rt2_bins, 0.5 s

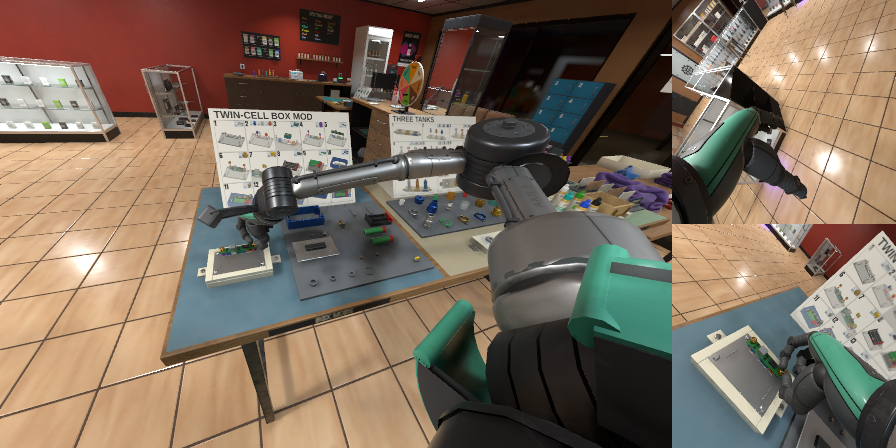R 535 -194 37, 6 1 -100, 100 -4 6, 0, tips 12 37 106, 24 54 108, 7 44 73, -10 41 65, -21 40 59. L 477 360 298, 0 0 -100, -85 -53 0, 96, tips 15 12 123, 21 -106 124, 4 -106 125, -13 -107 122, -28 -104 102. Base. Head -40 30. Camera 130 -58 400, 59 -56 -58, -64 -76 9

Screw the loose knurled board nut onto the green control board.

0 128 128 128 128 128 128 255 130 126 128 126 130 129 128 128 128 128 128 128 128 128 128 128 128 128 128 128 128 0 128 128 128 128 128 128 128 128 128 128 128 128 128 128 128 128 128 128 128 128
